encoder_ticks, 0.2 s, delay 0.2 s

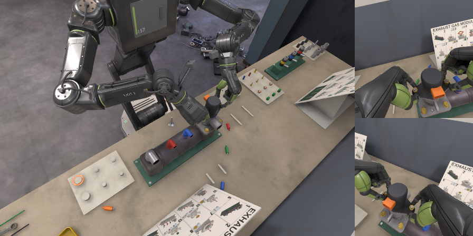R joints 70 39 -68 106 59 -64 66, 522 -44 210, -8 43 -90, 99 15 -1, 9, tips 15 30 124, 15 64 125, 7 45 66, -10 43 59, -22 41 54. L joints 70 39 -70 113 46 -74 88, 520 57 209, 6 -43 -90, -99 -14 1, 6, tips 15 -33 123, 16 -62 125, 7 -44 67, -10 -42 60, -22 -40 54. Torso joints 444. Base. Camera 769 -378 821, -40 35 -85, 58 81 6
2843,2487,1279,3259,2716,1324,2799,9,15,30,124,15,64,125,7,45,66,-10,43,59,-22,41,54,2843,2487,1257,3335,2567,1212,3052,6,15,-33,123,16,-62,125,7,-44,67,-10,-42,60,-22,-40,54,444,0,0,2048

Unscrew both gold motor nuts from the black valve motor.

2828,2375,1262,3341,2429,986,3289,6,15,35,124,15,61,125,7,44,74,-10,40,66,-21,39,59,2883,2511,1244,3148,2990,1411,2416,5,15,-34,124,15,-65,125,6,-43,74,-10,-40,66,-22,-39,60,444,0,0,2048
